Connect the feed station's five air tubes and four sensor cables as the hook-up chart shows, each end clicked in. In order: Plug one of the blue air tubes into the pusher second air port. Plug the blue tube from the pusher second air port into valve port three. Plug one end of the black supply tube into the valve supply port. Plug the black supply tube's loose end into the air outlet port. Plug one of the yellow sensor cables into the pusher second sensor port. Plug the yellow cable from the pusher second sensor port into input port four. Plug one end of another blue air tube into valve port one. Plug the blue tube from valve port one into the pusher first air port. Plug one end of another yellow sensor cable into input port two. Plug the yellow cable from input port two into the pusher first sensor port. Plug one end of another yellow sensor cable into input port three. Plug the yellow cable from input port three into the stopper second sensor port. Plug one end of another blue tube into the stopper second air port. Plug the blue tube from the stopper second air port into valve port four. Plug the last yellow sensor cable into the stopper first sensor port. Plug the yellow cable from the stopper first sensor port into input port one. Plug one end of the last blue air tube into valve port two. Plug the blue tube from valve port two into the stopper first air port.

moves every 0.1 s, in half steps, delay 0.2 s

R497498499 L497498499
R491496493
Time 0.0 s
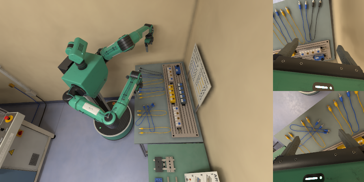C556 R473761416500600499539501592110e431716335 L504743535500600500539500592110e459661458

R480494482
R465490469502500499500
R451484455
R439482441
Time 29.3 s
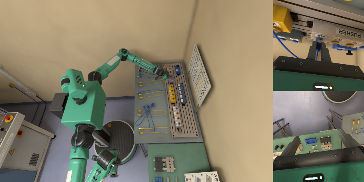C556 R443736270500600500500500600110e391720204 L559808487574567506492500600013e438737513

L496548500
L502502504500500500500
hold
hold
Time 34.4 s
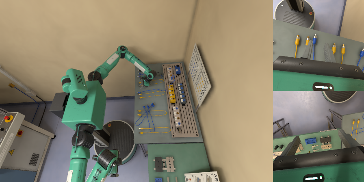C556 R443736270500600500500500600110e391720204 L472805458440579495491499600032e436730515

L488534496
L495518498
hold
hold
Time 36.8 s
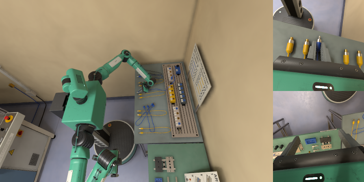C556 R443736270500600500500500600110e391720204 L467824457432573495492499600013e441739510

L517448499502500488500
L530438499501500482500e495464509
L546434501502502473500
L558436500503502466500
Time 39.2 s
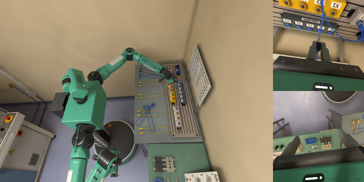C556 R443736270500600500500500600110e391720204 L565786450558581502497500600013e456726499

L539546438499500483500
L527548456499500487500e530534453
L515542472
L505532487501500497500
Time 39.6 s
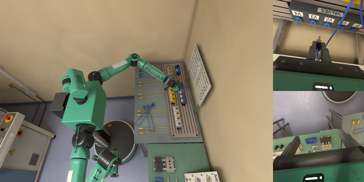C556 R444736270500600500500500600110e391720204 L578794435570571501498500600013e465734487

L500518496501500497500
hold
hold
hold
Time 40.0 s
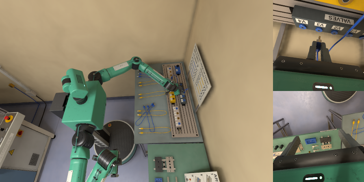C556 R443736270500600500500500600110e391720204 L581801431573569502498500600013e468738483

hold
hold
L497498503
hold
L497498503
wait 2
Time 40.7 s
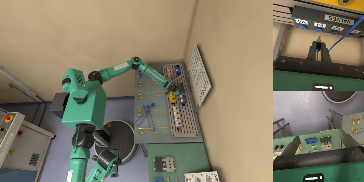C556 R443736270500600500500500600110e391720204 L581801431573568501498500600013e468738483

hold
L496502500499500498500
L495506498498500496500
L494508496498500496500
L496506495498500496500
L497508497498500496500
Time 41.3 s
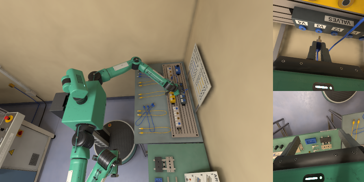C556 R443736270500600500500500600110e391720204 L580802431574568501498500600013e467739483

L496510500
L496508500
L496504502
L501502502
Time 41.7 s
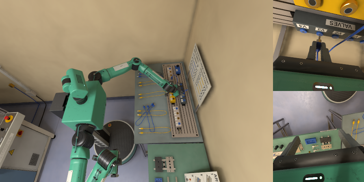C556 R443736270500600500500500600110e391720204 L580805430575566501498501600013e467742483

L503502503
L503502501
L498502501
L496506502
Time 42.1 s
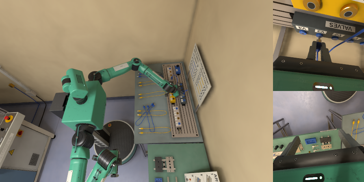C556 R443736270500600500500500600110e391720204 L580806430575566501498501600013e467742483

L496510502
L496514502
L496516502
L496518502
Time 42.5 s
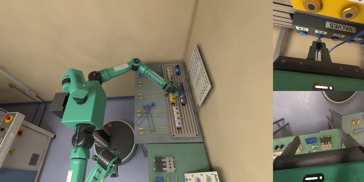C556 R443736270500600500500500600110e391720204 L580806430576566501498501600013e467743482

L496520502
L498524501
L498528501
L498532501
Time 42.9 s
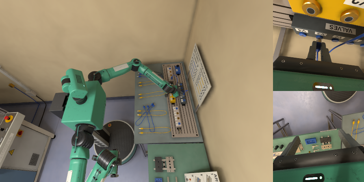C556 R443736270500600500500500600110e391719204 L580807430576565501498501600013e467744482

L496528502
L496532502e503502492
L496536502
L501502502500500500500
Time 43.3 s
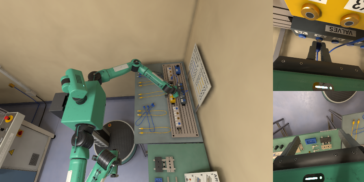C556 R443736270500600500500500600110e391719204 L581808430577564501498501600013e467745482

L498502501500500504500
hold
hold
hold
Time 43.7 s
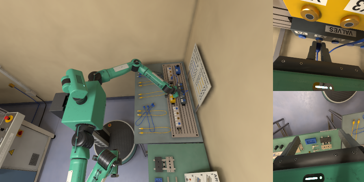C556 R444736270500600500500500600110e391720204 L581809430577564501498501600013e467744482

hold
L496498502499500503500
L496496502
hold
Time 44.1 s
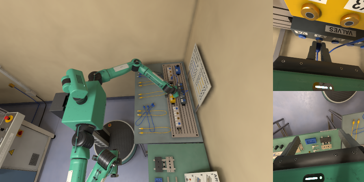C556 R443736270500600500500500600110e391720204 L581809430576565501498501600013e467744482

L496500502
hold
hold
hold
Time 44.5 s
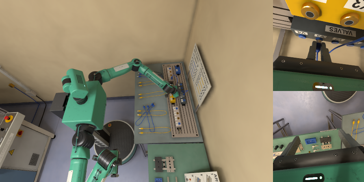C556 R443736270500600500500500600110e391720204 L581809430576565501498501600013e467744482

L496500502501500502519
L494498500503498501500
L485486500
L477472501501500502500
L462456503500500504500
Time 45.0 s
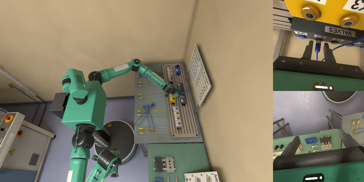C556 R443736270500600500500500600110e391720204 L580809430575566502498500600032e467744482

L449442502500500506500
L438428502498500512500
L432422509499500518500
L425428529499502524500e469444545
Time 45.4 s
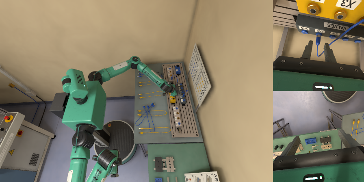C556 R443736270500600500500500600110e391720204 L573801430574568502497500600032e464739488

L420444548500506530500e459444552
L421466570501508534500
L423488586502508536500
L426498593501510534500
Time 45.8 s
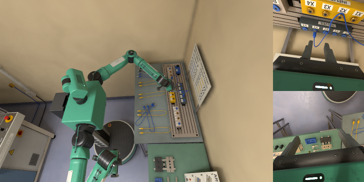C556 R443736270500600500500500600110e391719204 L558786435562579500499500600032e457728498

L427502595501510534500
L427504595502510536500
L427504595502510536500e458488530
L428504597504510535500e459488528
